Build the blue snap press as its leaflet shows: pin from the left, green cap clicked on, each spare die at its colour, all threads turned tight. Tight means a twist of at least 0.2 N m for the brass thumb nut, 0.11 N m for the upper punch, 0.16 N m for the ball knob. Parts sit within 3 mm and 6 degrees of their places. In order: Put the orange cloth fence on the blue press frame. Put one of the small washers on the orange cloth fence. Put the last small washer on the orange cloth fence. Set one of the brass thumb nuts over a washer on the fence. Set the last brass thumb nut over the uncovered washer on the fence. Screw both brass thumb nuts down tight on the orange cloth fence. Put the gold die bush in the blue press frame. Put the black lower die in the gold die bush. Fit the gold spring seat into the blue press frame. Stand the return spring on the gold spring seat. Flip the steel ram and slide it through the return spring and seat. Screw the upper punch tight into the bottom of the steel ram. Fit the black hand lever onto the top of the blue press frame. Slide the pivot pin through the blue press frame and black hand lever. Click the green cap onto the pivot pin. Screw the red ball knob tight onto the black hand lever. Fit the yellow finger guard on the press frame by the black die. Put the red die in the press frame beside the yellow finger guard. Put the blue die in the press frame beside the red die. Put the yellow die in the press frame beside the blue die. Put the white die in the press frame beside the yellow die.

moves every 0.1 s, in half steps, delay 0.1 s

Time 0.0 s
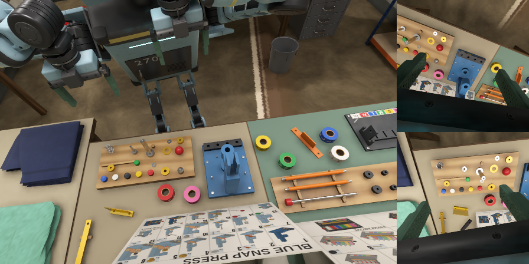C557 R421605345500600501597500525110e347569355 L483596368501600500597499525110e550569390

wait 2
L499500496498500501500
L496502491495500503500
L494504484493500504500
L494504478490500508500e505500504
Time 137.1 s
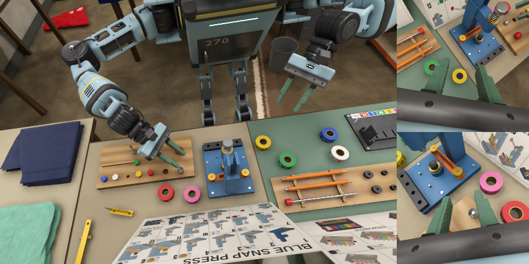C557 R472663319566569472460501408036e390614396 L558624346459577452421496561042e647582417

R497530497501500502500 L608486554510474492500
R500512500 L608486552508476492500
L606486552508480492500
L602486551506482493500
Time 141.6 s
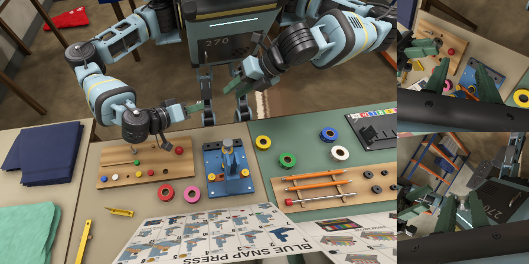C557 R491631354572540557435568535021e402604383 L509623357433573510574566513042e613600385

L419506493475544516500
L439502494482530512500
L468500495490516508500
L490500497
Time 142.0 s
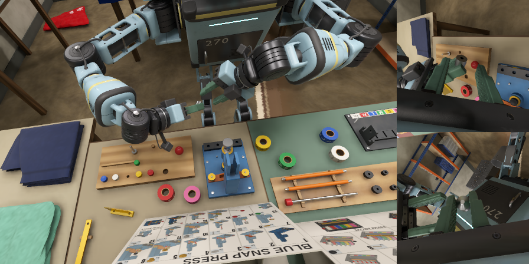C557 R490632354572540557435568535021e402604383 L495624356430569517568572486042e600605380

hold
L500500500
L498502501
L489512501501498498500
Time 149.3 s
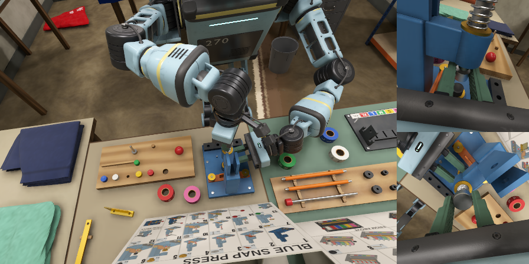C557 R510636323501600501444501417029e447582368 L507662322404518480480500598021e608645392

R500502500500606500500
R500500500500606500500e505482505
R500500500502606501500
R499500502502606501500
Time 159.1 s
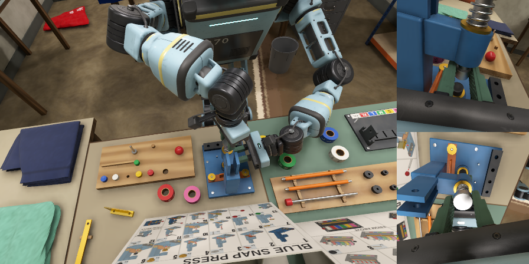C557 R510637323500600501461499592029e450574371 L508663322404518481481500598021e608645392

hold
hold
R500500500500502500515 L500500500500498500513
hold
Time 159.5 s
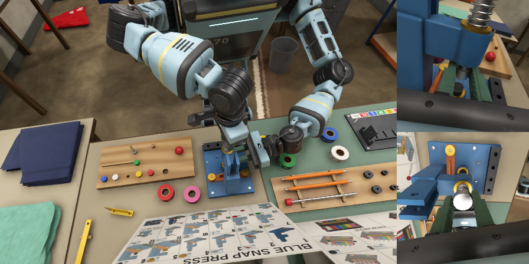C557 R510637323500600501463499593029e450574371 L507663322404518481480500598020e608645392

hold
hold
hold
hold
R500482500 L524496504
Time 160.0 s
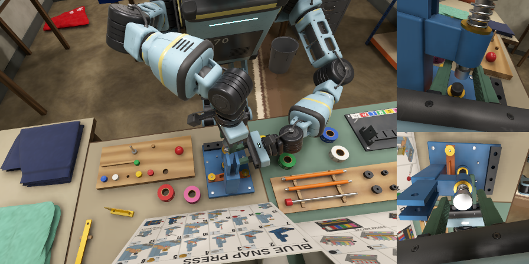C557 R510637323500600501464499593044e450574371 L507662322404518480480500598033e608645392

R500462500500500500496 L551490512e548486513
R502442501 L577480521506494493500e579464521
R501436502 L589470530512490487500e600440529
R499444502 L593458540515484481500
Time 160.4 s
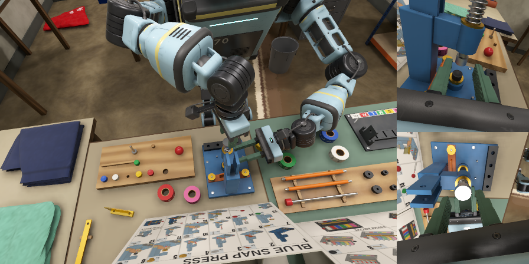C557 R511626323500600501464499593040e451569373 L522658326406523477475497597033e624638397

R500460500 L589458545521480477500
R500478500 L587454544521476475500
R500494500 L587458544521474475500e569384550
L585458544521472475500e558400559
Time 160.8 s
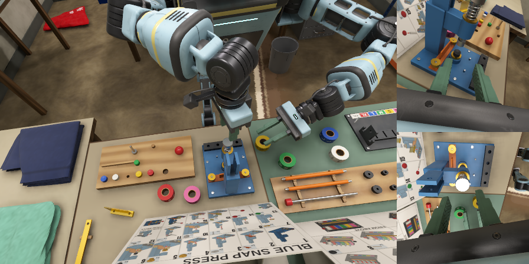C557 R511620323500600501463499593040e452568374 L541649336416543466458489590033e643612406

L584458543522470473500
L586456542522468473500
L589456545522466473500
L593454546520464472500
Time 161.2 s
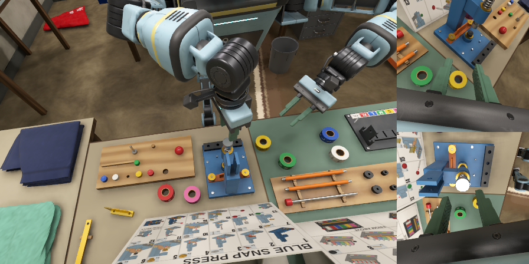C557 R510620323500600501463499593040e452568373 L560639346436563457435485575033e652593421

L595452548518464472500
L595450548518464474500
L595450548515464475500e523498560
L593450548512468478500e521514553
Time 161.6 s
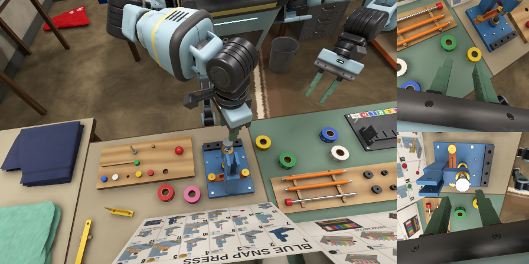C557 R511620323500600501463499593040e452568373 L580628357461578451416491553033e658589436

L591450547510470480500e518522546
L576458541509478484500
L556468530507486489500
L533480517504492493500
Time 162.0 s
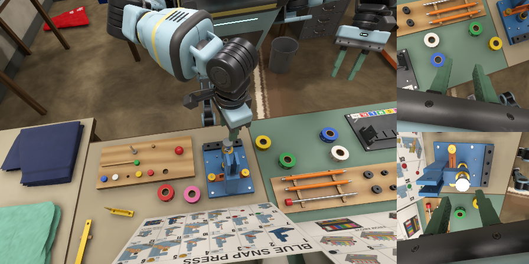C557 R511620323500600501463499593040e452568373 L597619366479584450407498537033e661592445

L513492506
hold
hold
hold
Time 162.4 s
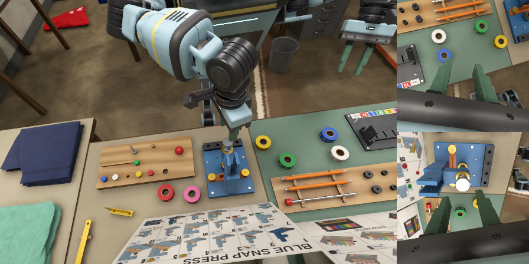C557 R511620323500600501463499593040e452568373 L598618366481585451407500536033e661592446

B502498502
B505493506
B509487512
B514481517
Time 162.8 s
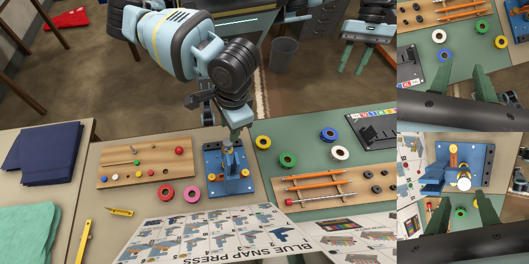C557 R511620321500600501462499592040e452568370 L598618366482585450406500534033e659592446

B518475522
B522471525
B524469528
B525467530
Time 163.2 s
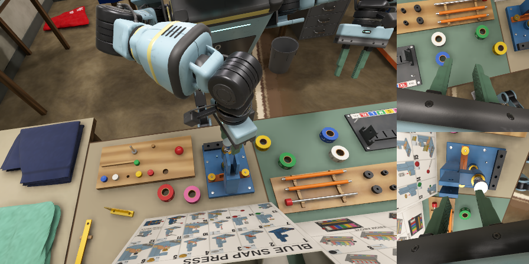C557 R511620310500600501455499589040e449568355 L594618361485585449404500527033e650592446

B526466532
B526466531
B525468529
B523471527
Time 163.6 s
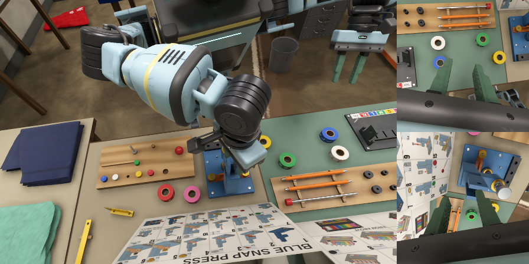C557 R513620297500600501447499585040e447568336 L591618356490585448402500518033e639592446

B520474524
B516478520
B512483515
B507489510
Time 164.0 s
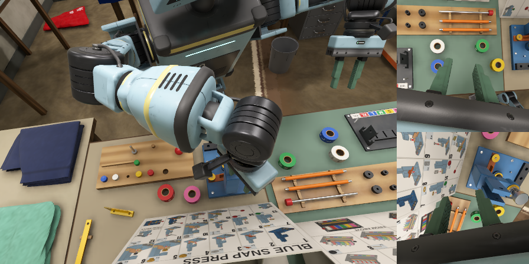C557 R515620288500600502442499581040e446568323 L589618352494585448401500512033e631592445

R501498502 B503496504
hold
hold
hold
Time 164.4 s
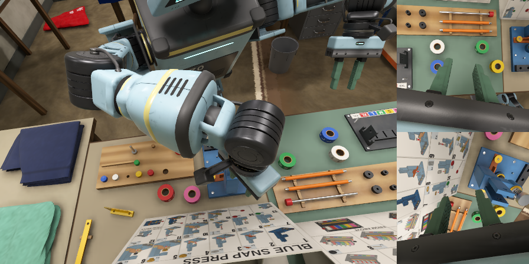C557 R516620288500600501441499581040e446568322 L590618352494585447401500511033e631592445

hold
R472508497500498500500
R441514494500496500500
R411520492500494500500
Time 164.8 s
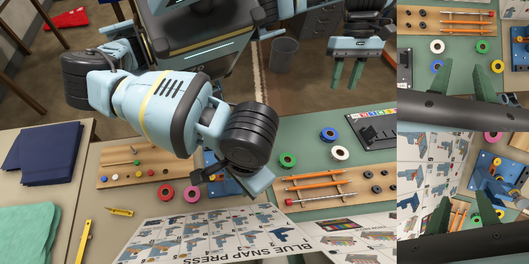C557 R510622287500600501440499580040e440568321 L590618352494585447401500511033e631592445

R391526489500492500500
R383530489500490500500
R383530489500490500500
R382528491502488501500
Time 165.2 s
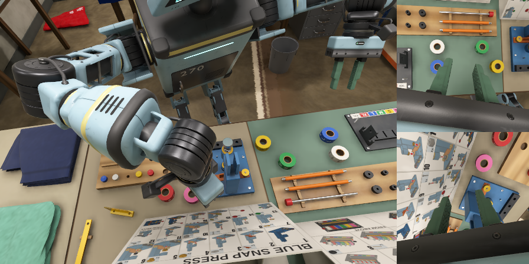C557 R485628285500600501435500576040e416570321 L589618352494585447401500511033e630592445

R383528489502488501500e397540512
R381530488500488500500
R381530488499488502500
R383528489499486502500
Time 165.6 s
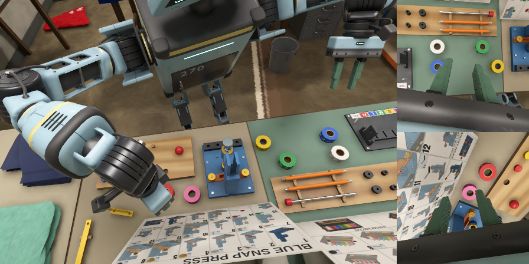C557 R459634282500600501428500569040e394579325 L589618352494585447401500511033e630592445

R385532488500486500500e419548532
R389538480500488500500e432550529
R394548469499488502500
R408562456499488502500
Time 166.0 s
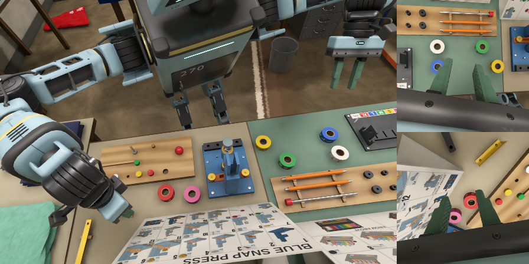C557 R435642277500600501421500562040e379589331 L589618352494585447401500511033e630592445

R426574443499488502500
R448582432499488502500
R470586426500490500500
R488588420498490499500
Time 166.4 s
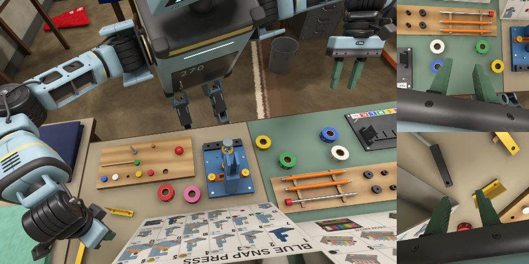C557 R423659264500600501416500555040e381596328 L589618352494585447401500511033e630592445

R499586421498492501500
R503570436498494501500
R504548454498496501500
R505524474498498499500
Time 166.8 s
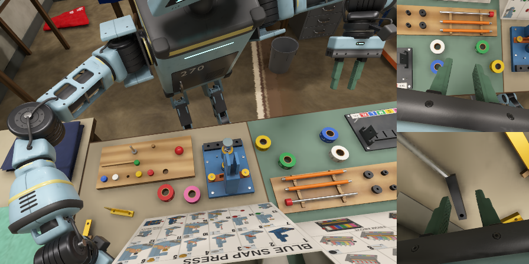C557 R422675250500600501414499550040e393603319 L589618352494585448401500511033e630592445

hold
R502500499
hold
hold
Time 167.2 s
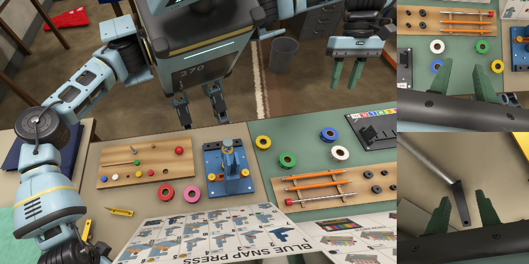C557 R423676249500600500413500550040e394604319 L589618352494585448401500511033e630592445

hold
hold
R502498501
hold
R502500501
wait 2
R505518495
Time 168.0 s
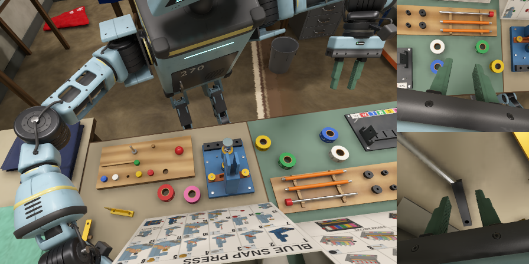C557 R423676249500600500413500550040e394603319 L589618352494585448401500511033e630592445

R508534492499502502500e522508489
R508540494
R503534497
R500522500
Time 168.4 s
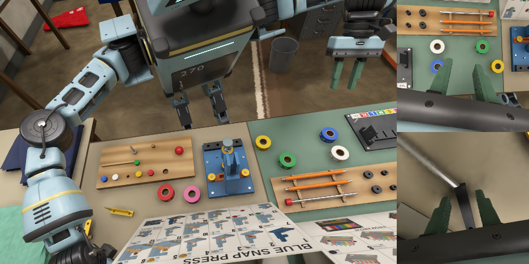C557 R424683248499600500414499551040e398606317 L589618352494585448401500511033e630592445

hold
R500500500
R500500500500500500469
hold
hold
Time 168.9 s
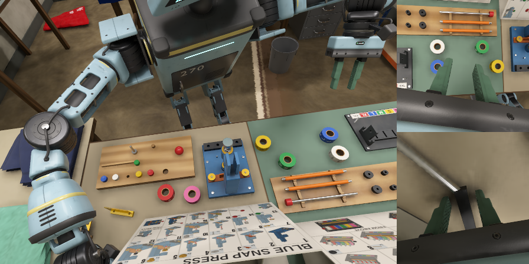C557 R424684248499600500414499551033e398607317 L589618352494585448401500511033e630592445

hold
hold
hold
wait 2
R500472500
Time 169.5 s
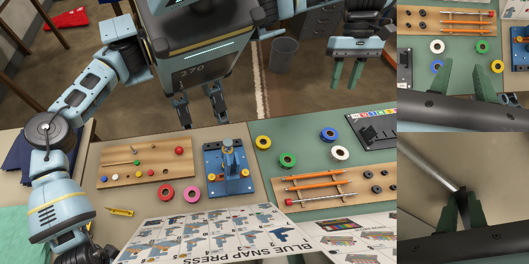C557 R424684248499600500414499551018e398607317 L589618352494585448401500511033e630592445

R498442506500496500500
R491418526500480500500
R480408552502462501500
R472408571504450499500
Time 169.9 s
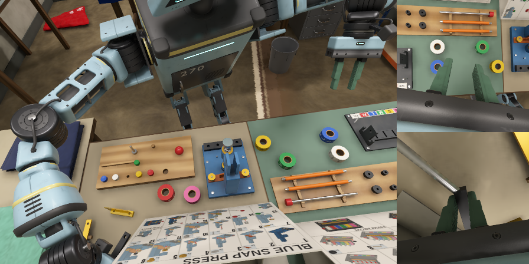C557 R422669253499600500407499538018e389599322 L589618352494585448401500511033e630592445

R470416581504444499500
R469420585504438499500
R471420585504434499500
R479422585506432502500
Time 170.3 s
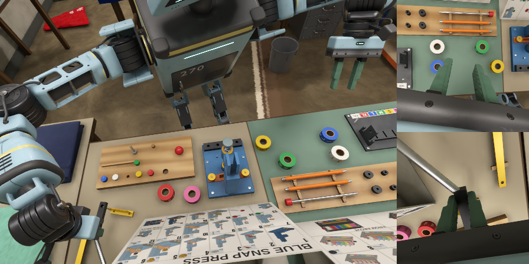C557 R415651271499600502400499493018e373596335 L589618352494585448401500511033e630592445

R490426584506430502500
R509432583506430500500e469492539
R528438580504430499500
R548448575504430499500
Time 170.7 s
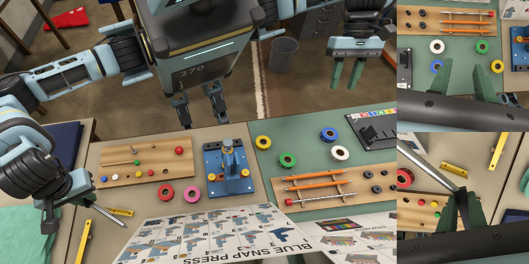C557 R416637289497600503417499444018e366595343 L589618352494585448401500511033e630592445

R560458568506430500500
R571466561507430498500
R576472556505430497500
R578474554505430497500
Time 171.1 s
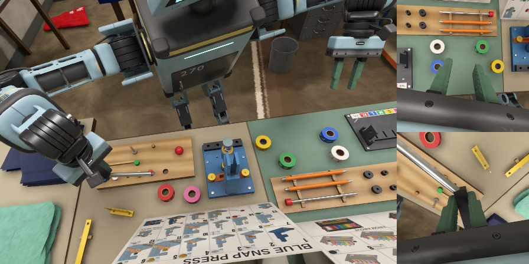C557 R430629303495600504456502410018e369591341 L589618352494585448401500511033e630592445

R579476553504430499500e536462473
R578476550504430499500e541460472
R576476550505430497500e543464472
R575476551505430497500e547466471
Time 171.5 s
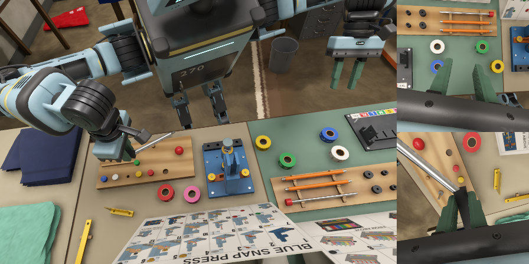C557 R447624314494600505508505400018e377584335 L589618352494585448401500511033e630592445

R574476549505432497500e553466471
R576478550505432497500e558468470
R576478550505432497500e564468472
R574476549505432497500e565468474
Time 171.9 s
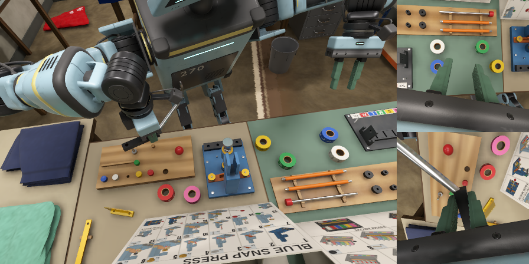C557 R463620325493600504556507418018e390576328 L589618352494585448401500511033e630592445

R576476550505432497500e569470475
R578480550503430497500e577474475
R579486546503430497500e583480477
R582496543503432497500e587486478
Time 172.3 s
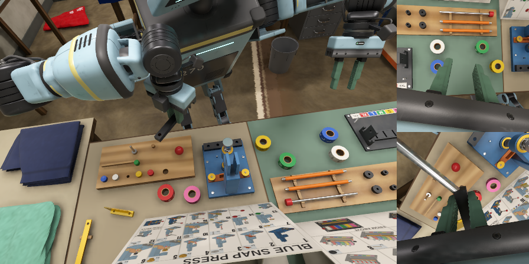C557 R479615335493600503590507458018e407571323 L589618352494585448401500511033e630592445

R585508538503434497500e593494480
R587520530502432499500e597506479
R587534524502432499500e595518480
R583548514503432497500e588528482
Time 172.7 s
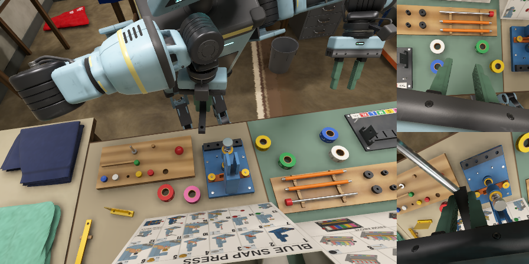C557 R498620342494600503599506508018e428572319 L589618352494585448401500511033e630592445

R581558506503432497500
R581566501501432496500
R581572499501432496500
R582576495501432496500
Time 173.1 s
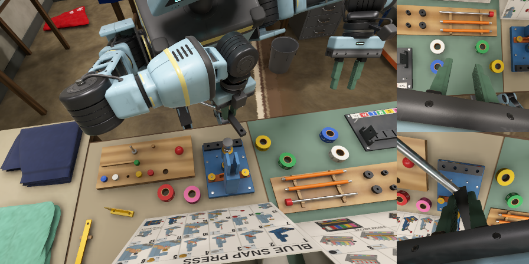C557 R516634343495600502582503557018e446582316 L589618352494585448401500511033e630592445

R584578496499432496500e578552504
R586580496499436496500e576548510
R588580495499438496500e576552517
R586580494499442496500e573556520
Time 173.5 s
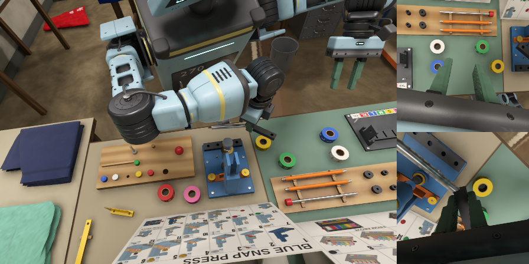C557 R535652343498600501545500589018e463594318 L589618352494585448401500511033e630592445

R582576495499450498500e571548528
R568562496499462498500
R547540494497474497500
R522526496499488498500
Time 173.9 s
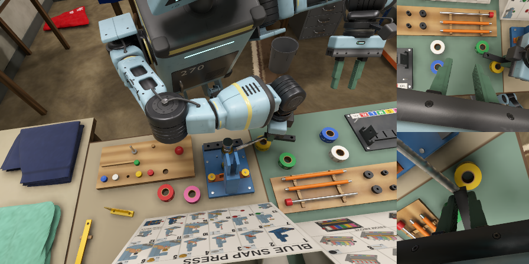C557 R550665343499600501516499599018e475603323 L589619352494585448401500511033e630592445

hold
hold
hold
R500498500
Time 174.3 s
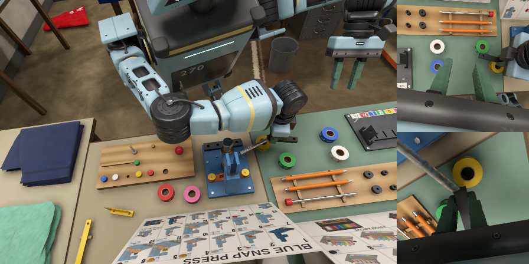C557 R551666342500600501515499599018e476604323 L589618352494585448401500511033e630592445

B498504497
B494509492
B489515487
B486521483
B483527478
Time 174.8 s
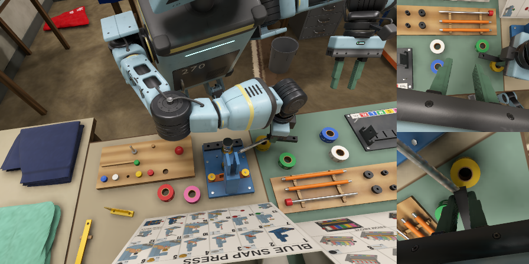C557 R551666345500600501518499598018e476604329 L590618353492585448401500514033e635592445

B480531474
B478533472
B478535471
B477535470
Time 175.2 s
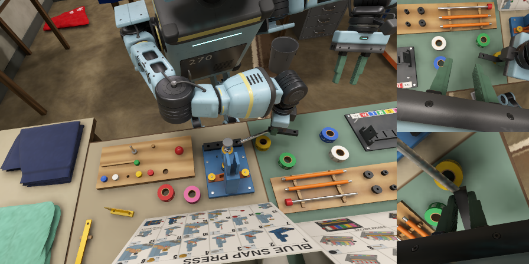C557 R554666353500600500526499597018e478604344 L593618358488585449402500522033e646592446

B477535470
B479533472
B480531474
B482527477
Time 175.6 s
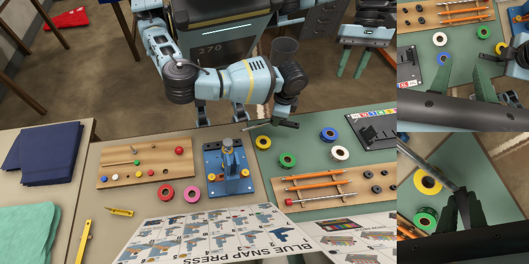C557 R557666362500600500534500594018e480604359 L597618364484585450405500530033e657592446

B485522481
B490516486
B493511491
B497505496
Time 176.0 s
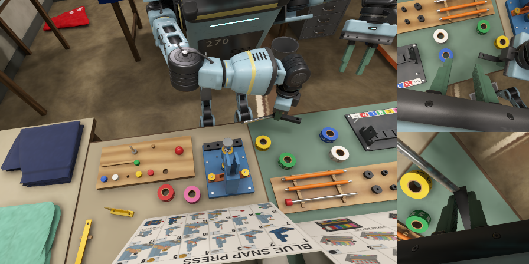C557 R560666367500600500539500592018e482604367 L600618366481585451407500535033e663592446

hold
hold
hold
hold
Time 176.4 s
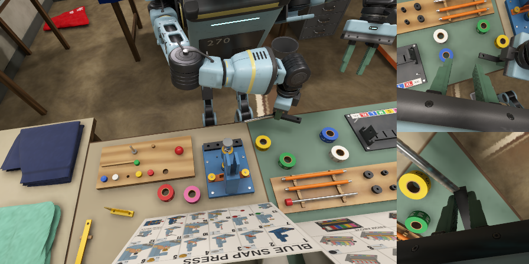C557 R560666367500600500539499592018e482604367 L600618366481585451407500536033e663592446

hold
R502514501
R502528501
R501532502
